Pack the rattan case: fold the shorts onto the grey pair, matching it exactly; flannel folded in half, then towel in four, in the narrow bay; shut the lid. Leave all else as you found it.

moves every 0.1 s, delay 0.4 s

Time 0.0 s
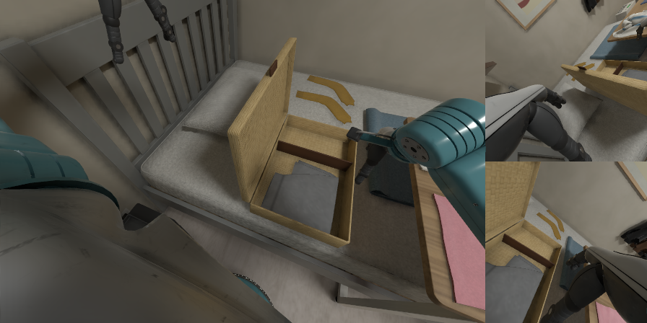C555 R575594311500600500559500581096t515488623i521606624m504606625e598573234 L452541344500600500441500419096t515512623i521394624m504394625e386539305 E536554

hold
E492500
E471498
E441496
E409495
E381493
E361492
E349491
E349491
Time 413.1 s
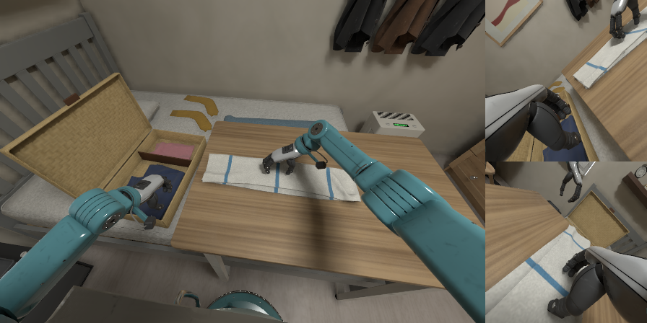C550 R533643353499600502401499515060t515509624i521584625m504584625e570577285 L436632318502599513486514402038t515480624i521427625m504426626e391599228 E508550

R500501500
R500502500
R500504500
R500504500
R500504500
R500504500
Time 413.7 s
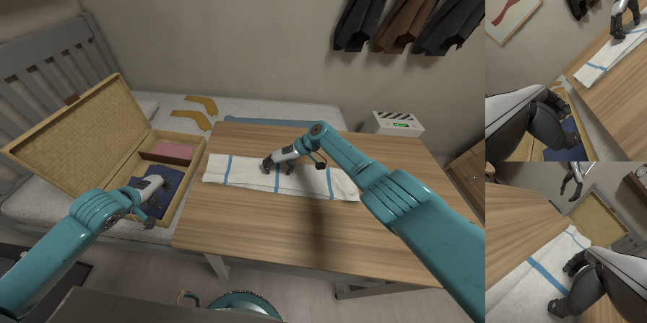C550 R533644353499600502401499515060t515509624i521584625m504584625e569577285 L436632318502599513486514402038t515480624i521427625m504426626e391599228 E508550

hold
R500503500 L500500500
R501504500i499501500m500501501
Rt500500501
hold
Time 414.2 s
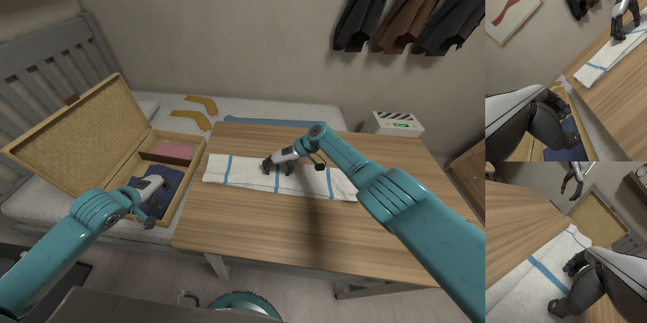C550 R533646353499600502401499515060t515509624i521584625m504584625e567576286 L436632318502599513486514402038t515480624i521427625m504426626e391599228 E508550

R500504500
hold
Rm500502501
hold
hold
Rt499500499
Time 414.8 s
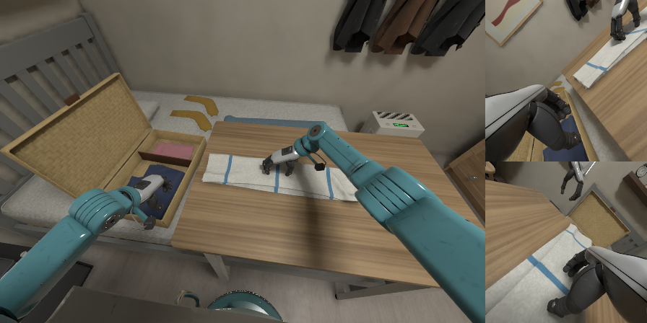C550 R533646354499600502401499515060t516509625i521584625m504584625e566576287 L436632318502599513486514402038t515480624i521427625m504426626e391599228 E508550

Rm500503500
Ri500502501
R501503499t499501500
hold
Ri501502500
Rt499500500
hold
Ri500501499
Rt499503500i500500499m500498500
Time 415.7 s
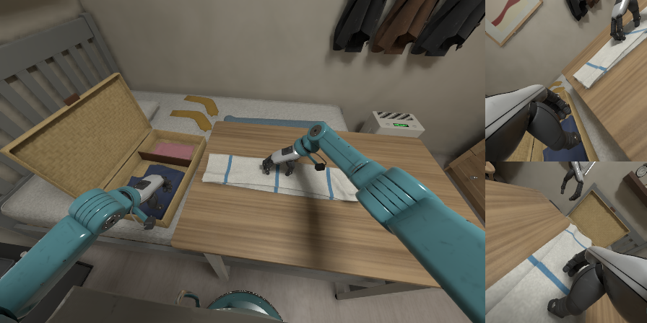C550 R533646353499600502401499515060t515510624i521585626m504585625e567576286 L436632318502599513486514402038t515480624i521427625m504426626e391599228 E508550

Rt500505500i500496500m500495500
R500504500i500495500
Rt500505500i500495500m500495500
R500504499t500505500i500495500m500495500
Ri500495500m500495500
Rt500505500i500495500m500495500
R502505499i500495500m500495500
Rt500505500i500495500m500495500
Ri500495500m500495500
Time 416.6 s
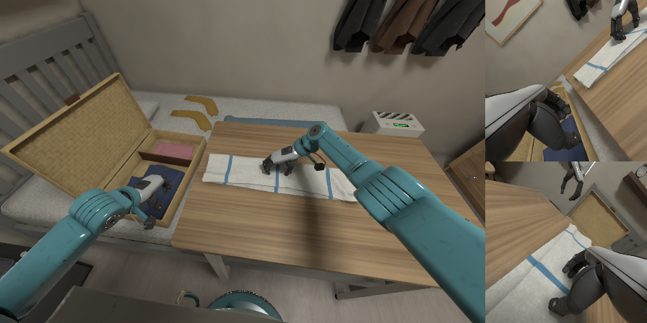C550 R533646354499600502401498515053t515512624i521580625m504580625e566576287 L436632318502599513486514402038t515480624i521427625m504426626e391599228 E508550

R501504499t500505500i500495500m500495500
Rt500505500i500495500m500495500
Rt500505500i500495500m500495500
Rt500505500i500495500m500495500
Rt500505500i500495500m500495500
